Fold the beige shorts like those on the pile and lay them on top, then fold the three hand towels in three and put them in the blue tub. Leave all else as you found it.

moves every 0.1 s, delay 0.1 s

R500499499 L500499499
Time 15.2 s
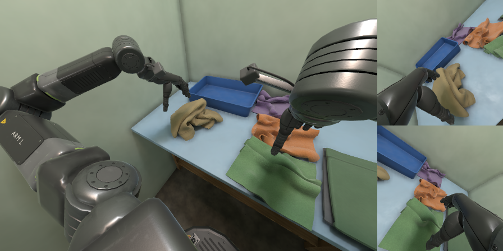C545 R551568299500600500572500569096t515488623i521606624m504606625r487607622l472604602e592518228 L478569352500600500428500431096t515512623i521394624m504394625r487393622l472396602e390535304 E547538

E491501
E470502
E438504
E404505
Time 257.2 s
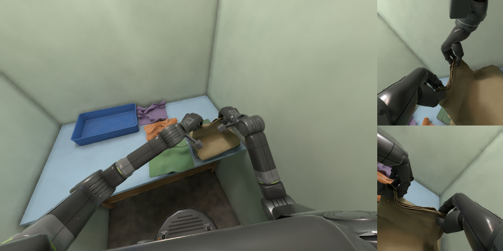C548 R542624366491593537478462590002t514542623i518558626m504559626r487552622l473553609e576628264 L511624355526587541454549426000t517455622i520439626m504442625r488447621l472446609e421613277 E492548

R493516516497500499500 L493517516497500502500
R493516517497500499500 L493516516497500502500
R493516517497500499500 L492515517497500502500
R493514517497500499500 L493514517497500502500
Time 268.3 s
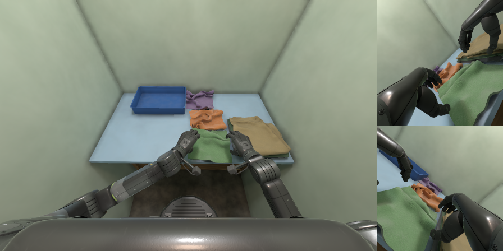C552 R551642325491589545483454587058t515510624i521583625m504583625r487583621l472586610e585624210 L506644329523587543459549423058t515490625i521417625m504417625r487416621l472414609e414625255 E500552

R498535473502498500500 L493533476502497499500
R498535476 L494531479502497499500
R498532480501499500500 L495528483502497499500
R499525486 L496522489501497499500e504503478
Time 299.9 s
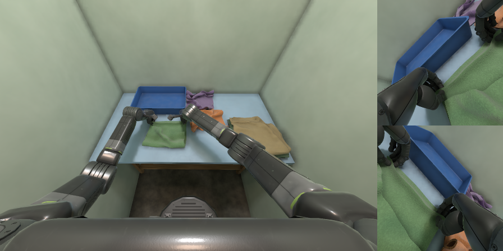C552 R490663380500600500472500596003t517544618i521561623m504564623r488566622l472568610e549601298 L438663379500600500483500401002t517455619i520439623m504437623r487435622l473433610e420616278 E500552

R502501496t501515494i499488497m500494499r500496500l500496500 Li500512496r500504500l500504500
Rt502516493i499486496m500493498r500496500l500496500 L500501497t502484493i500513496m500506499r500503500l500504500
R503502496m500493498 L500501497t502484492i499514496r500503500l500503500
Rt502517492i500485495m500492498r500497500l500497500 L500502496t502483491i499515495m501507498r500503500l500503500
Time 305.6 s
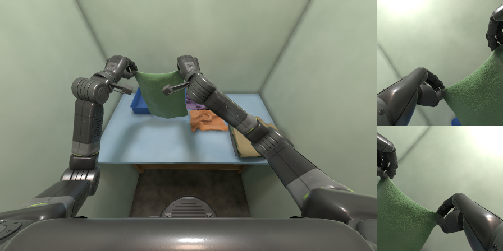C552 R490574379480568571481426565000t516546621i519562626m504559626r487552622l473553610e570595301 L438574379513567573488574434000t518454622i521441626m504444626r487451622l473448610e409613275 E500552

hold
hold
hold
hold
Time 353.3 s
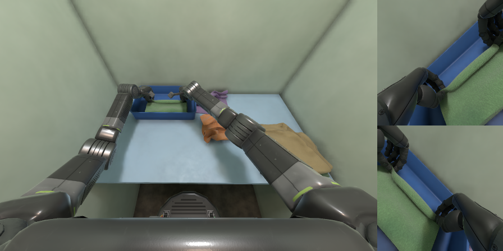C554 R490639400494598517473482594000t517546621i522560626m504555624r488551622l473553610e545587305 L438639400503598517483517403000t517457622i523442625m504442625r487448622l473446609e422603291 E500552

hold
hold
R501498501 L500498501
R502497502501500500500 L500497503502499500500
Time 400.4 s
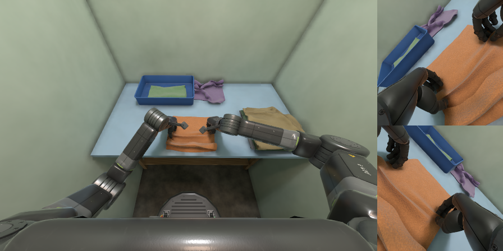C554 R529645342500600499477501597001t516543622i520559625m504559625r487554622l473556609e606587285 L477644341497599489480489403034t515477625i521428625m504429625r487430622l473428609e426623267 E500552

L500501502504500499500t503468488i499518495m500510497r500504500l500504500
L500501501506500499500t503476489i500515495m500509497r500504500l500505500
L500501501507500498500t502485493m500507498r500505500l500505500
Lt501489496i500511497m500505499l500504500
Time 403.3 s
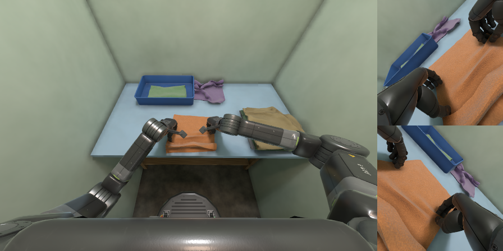C554 R529645343500600499477501597001t516543622i520559625m504559625r487554622l473556609e606587285 L477644340501600504480504402055t515491625i521422625m504420625r487423622l473421609e423626259 E500552

Lt500493499i500504500m500505500r500505500l500505500
Lt500498500r500506500l500506500
Lt500501501m500504501r500506500l500506500
Li500502500m500503500r500505500l500504500
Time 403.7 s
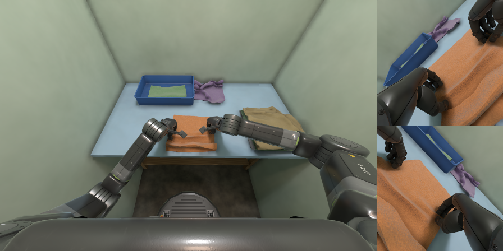C554 R529645343500600499477501597001t516543622i520559625m504559625r487554622l473556609e606587285 L477644340501600504480504402039t515480624i521428625m504425625r487428622l473426609e423626259 E500552

Lm500503500l500504500
L500501500i500502500r500503500
Lm500502500l500503500
L500501500499500500500
L500499501493500501500i500499500r500499500l500499500
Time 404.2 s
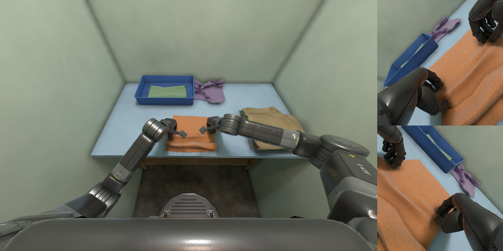C554 R529645343500600499477501597001t516543622i520559625m504559625r487554622l473556609e606587285 L477644340501600505480505402036t515480624i521430625m504428625r487434622l473432609e423626259 E500552

L499498503487500503500t500500501i500498500m500499500r500495500l500494500
L500496504484500503500t500499500i500497500m500498500r500492500l500492500
L500496503485500503500r500494500
L500496502487500502500i501497501
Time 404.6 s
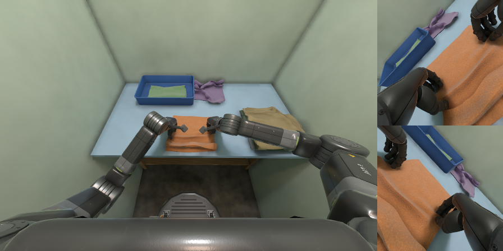C554 R529645342500600499477501597001t516543622i520559625m504559625r487554622l473556609e606587285 L477644340498600490480490403037t515480625i521429625m504428625r487430622l473428610e426624266 E500552

L500497502489500502500t500499500i501499501r500500499l500500499e502489521
L500497502491500502500m500501500l500501500
L499499503494500502500t500497500i500503500m500502500r500503500l500502500e496489516
L501499503496500501500m500501500r500506500l500506500
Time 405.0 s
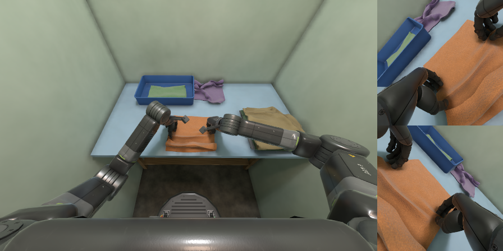C554 R529645342500600499477501597001t516543622i520559625m504559625r487554622l473556609e606587285 L477642340495597475480474405037t515479624i521427626m504427625r487427621l473426609e428620274 E500552

L500500504497500501500t500490498i499506499m500502500
L501500503t500496500i500503500m500504500r500503500l500503500
L500500502499500500500t500494499i500505499m500502500r500503500l500503500
L500500501501500499500t501487497i500509498m500504499r500503500l500503500
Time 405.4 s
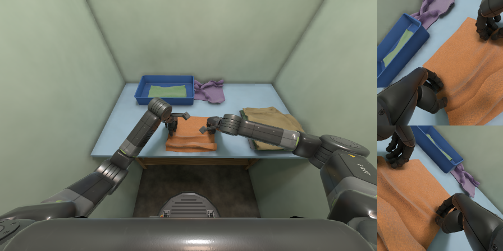C554 R529645342500600499477501597001t516543622i520559625m504559625r487554622l473556609e606587285 L477643341494595470481470407026t515472623i521432625m504430625r487433621l473431609e428618277 E500552

L500501500503500499500t502479493i499512496m500506498r500504500l500504500
L499501498507500499500t501485496i500509498m500505499r500503500l500503500
L499502497510500498500t500496499i500503500r500503500l500503500
L499502498513500497500t500503502i500500501m500500501r500503500l500503500
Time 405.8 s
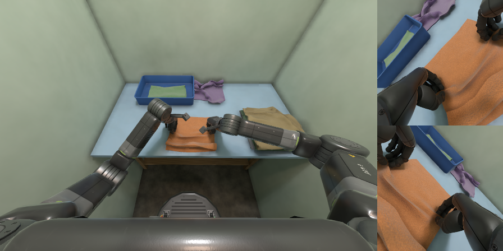C554 R529645342500600499477501597001t516543622i520559625m504559625r487554622l473556609e606587285 L477643342495596474481474406004t516458620i520441623m504436623r487437621l473435609e427619276 E500552

L499503497515500497500t499505502r500503500l500503500
L499503497517500496500t499505502r500503500l500503500
L499503496518500496500t499505502i500499501
L499502497513500497500t500504501r500502500l500502500
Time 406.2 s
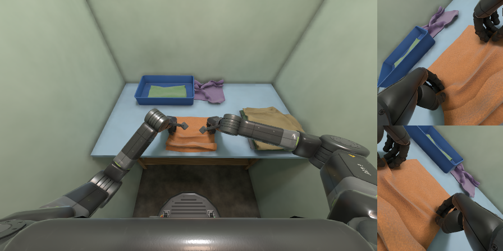C554 R529645342500600499477501597001t516543622i520559625m504559625r487554622l473556609e606587285 L477644342499600494480494402008t516462622i521441624m504436624r487440621l473438609e422623267 E500552

Lt500504501m500500501
hold
Li500499500
Lt500503501r500501500l500501500
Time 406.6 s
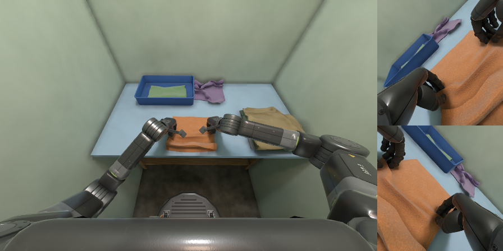C554 R529645343500600499477501597001t516543622i520559625m504559625r487554622l473556609e606587285 L477645341501600506480506402012t515465623i521440625m504437625r487442621l473440609e420624261 E500552

L500501500
hold
Lt500499500i500501500m500501500
L500502500t500494499i500503500
Li500504499m500502499
hold
L500502500t500498500i500502500m500502500r500501500l500501500
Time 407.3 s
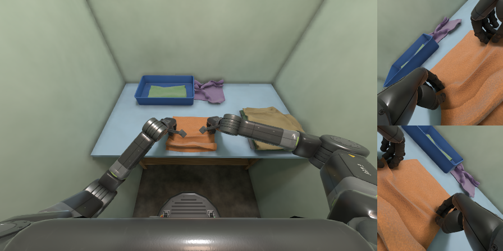C554 R529645343500600499477501597001t516543622i520559625m504559625r487554622l473556609e606587285 L477645341501600506480506402006t515462623i521442624m504439624r487443621l473441609e420624261 E500552

Lt500501500i500501500
L500502500t500502501i500500501m500500501
Lr500502500l500502500
Lt500498500i500502500m500501500
Lt501495499i500504499m500502500
Lt501489497i500507498m500504499r500501500
Lt502485494i500509496m500505498r500501500l500501500
Lt503477489i499514494m500507497
Lt503473486i499517493m500507497r500501500l500502500
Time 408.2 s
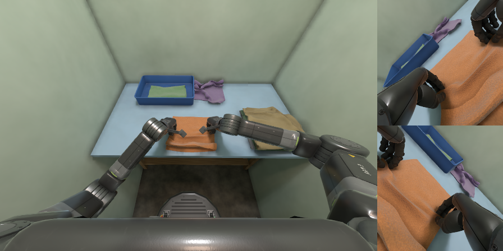C554 R529645343500600499477501597001t516543622i520559625m504559625r487554622l473556609e606587285 L477645342501600506480506402002t515460623i521443625m504442624r487446621l473444609e420624261 E500552

L500503500t503473486r500501500
hold
Li498518493m500505498r500501500
Lt503473486m500506498r500501500
hold
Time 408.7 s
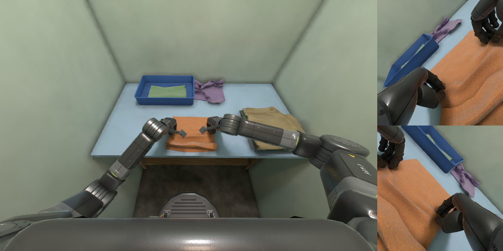C554 R529645343500600499477501597001t516543622i520559625m504559625r487554622l473556609e606587285 L477645342501600506480506402000t515459622i521443625m504445623r487447621l473446609e420624261 E500552

L499502500t505472486i502519492r500501500l500501500
hold
Li500519492m501506498r500501500
Li493516493r500501500l500501500
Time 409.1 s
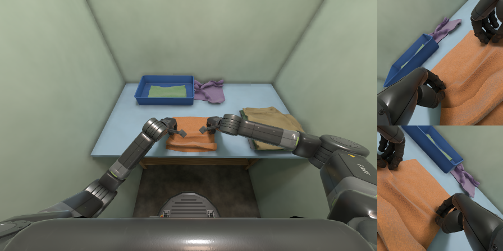C554 R529645343500600499477501597001t516543622i521559625m504559625r487554622l473556609e606587285 L477645342501600506480506402000t516458622i527446625m503445624r487448621l473446609e420624261 E500552

Lt504473486m501507497
L499502500i496518492r500501500
hold
R500503498 L499501500m501508497
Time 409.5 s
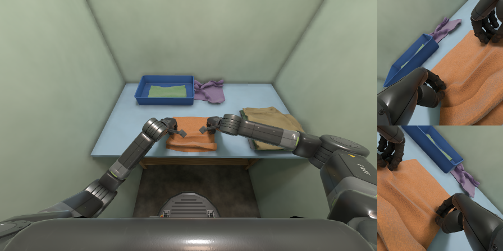C554 R529645343500600499477501597001t516543622i521559625m504559625r487554622l473556609e606587285 L477645342501600506480506402000t514457622i525445625m504444624r487449622l473447609e420624261 E500552

R500497498500500500500 L499495500l500501500
R500489498502500501500 L499487500501500500500
R501477498504500501500m501491496l500499500 L499476501502500500500
R500467498506500501500 L499467500504500500500t505473486
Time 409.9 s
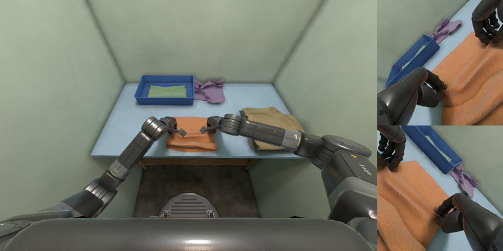C554 R529642342500600501477499597001t516543622i521560625m504559625r487554622l473556609e606587284 L477642341502600506480507402000t514456622i524445625m504444624r487450621l473448609e420624261 E500552

R499462498508500502500 L498462500505500499500
R499461499509500502500t503526486 L497462499506500499500
R498462499509500502500e507488500 L496462500507500499500r500501500
R497461499509499502500 L496462500507500498500
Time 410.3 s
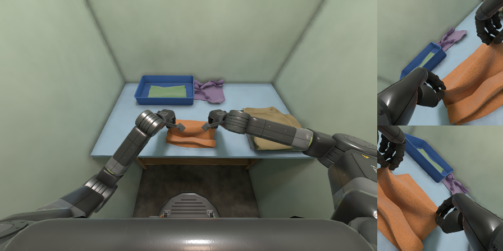C554 R529628342497599511477488597001t516543622i521560625m505559625r487553622l473555609e609584284 L476627342502599513480514403000t514456622i524445626m504444625r487450621l473448609e420622265 E500552

R495462499509498502500i499481492 L494462500508499498500
R494462499509498502500 L493462499509499498500
R494463499509499502500 L493464499509499498500
R493464499509499502500 L492464500508499499500
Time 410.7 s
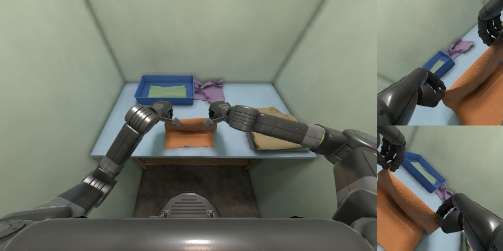C554 R527613342494597523476476594001t516544622i520560625m505559625r487553622l473555609e611580284 L474613342505597525481525405000t514456622i524445626m504444625r487451621l473448609e419621268 E500552

R493465500508499502500e499490506 L492465501507499499500
R491466501507499502500e497489508 L491466501506500499500
R489468504505499502500e494489511 L489468504505500499500i496519492
R487468507505499501500 L486467507505500499500
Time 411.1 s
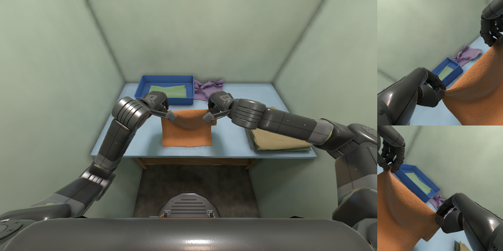C554 R524600343491594533476465591001t516544622i520560625m505559625r487553622l473555609e611576286 L471599343506594534482534408000t514456622i524445626m504444625r487451621l473448609e418618272 E500552

R484468510505499501500 L484468510505499499500
R483468513505499501500 L482468513505499499500m501509496
R481469515504500501500 L480470515504499499500i496520491
R480470517504500501500 L479470517504499499500
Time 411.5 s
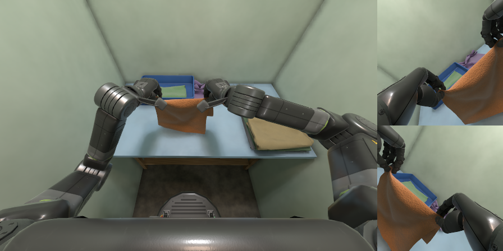C554 R518587348489591539475459588001t516544622i520560625m505559625r487553622l473555609e606573292 L465587348507591540484541410000t514456622i523445626m504444625r487451621l473448609e416613278 E500552

R479473518504500501500 L479473518504499499500
R479474519504499501500 L479474519504500500500
R480476519503500501500e480488516 L479477519503500500500
R480478519503500501500e480488515 L480479519503500500500
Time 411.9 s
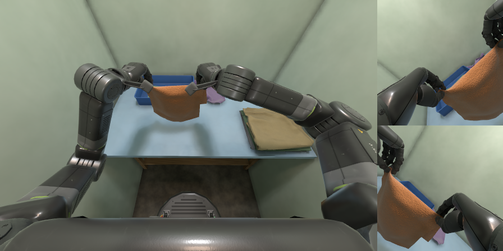C554 R509577355488589543475455586001t516544622i520560626m505559625r487553622l473555609e597569300 L457577356507589544484545412000t514456622i524445626m504444625r487451621l473448609e413607283 E500552

R481481520503500501500e480490513 L481481520503500499500
R481482521503500501500e479492512 L480481522503500499500
R481482523503500501500e478491512 L480482524503500499500
R481484525503500501500 L481484525503500500500
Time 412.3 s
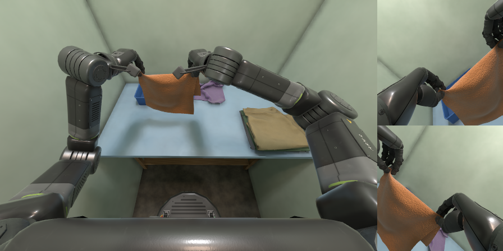C554 R502570364487588546476452584001t516544622i520560626m505559625r487553622l473555609e589565305 L449569364508588547485548414000t514456622i524445626m504444625r487451621l473448609e410602286 E500552

R480485527503500501500 L480485526503499500500
R481486528503500501500 L481486527503499500500
R482488526503500501500 L482488526
R485491523 L485491523502500500500
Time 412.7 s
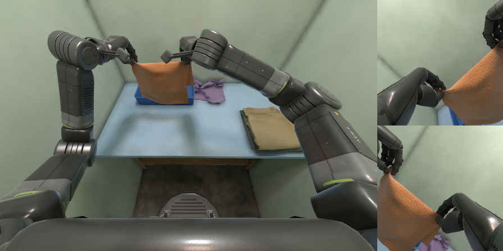C554 R494564375486586549476449583001t516544622i520560626m505559625r487553622l473555609e580561309 L441564375508586550485551415000t514456622i524445626m504444625r487451621l473448609e408597290 E500552

R489493517 L488493518
R493495512 L492495513
R497497506 L496497506501500500500
hold
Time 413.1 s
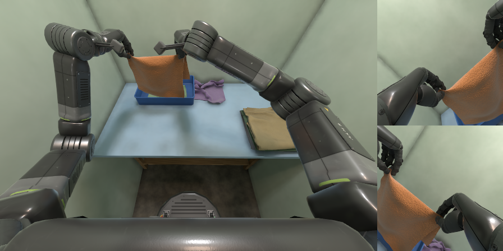C554 R489562382486586549476449582001t516544622i520560626m505559625r487553622l473555609e573559311 L437562382509586551485551416000t514456622i524445626m504444625r487451621l473448609e408593292 E500552

hold
hold
R502499499501500500500
hold
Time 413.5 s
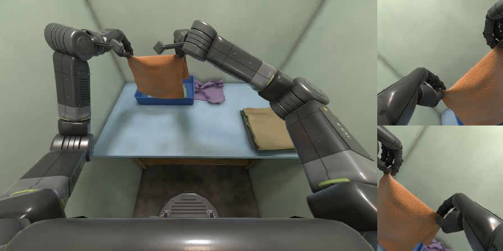C554 R489562382486586550476448582001t516544622i520560626m505559625r487553622l473555609e572559311 L436562383509585551485552416000t514456622i524445626m504444625r487451621l473448609e408593292 E500552

L503498498
hold
hold
L501498498
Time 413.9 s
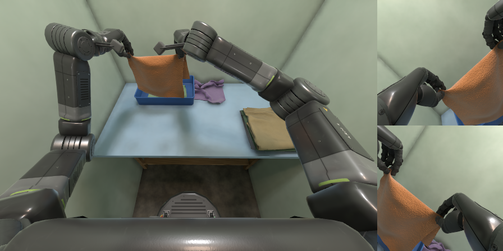C554 R489562382486585550476448582001t516544622i520560626m505559625r487553622l473555609e573560311 L437562382509585551485552416000t514456622i524445626m504444625r487451621l473448609e408593292 E500552

hold
hold
hold
hold
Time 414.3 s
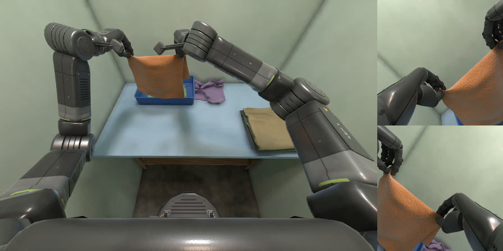C554 R489562382486585550476448582001t516544622i520560626m505559625r487553622l473555609e573560311 L437561382509585551485552416000t514456622i524445626m504444625r487451621l473448609e408593292 E500552

hold
hold
hold
hold
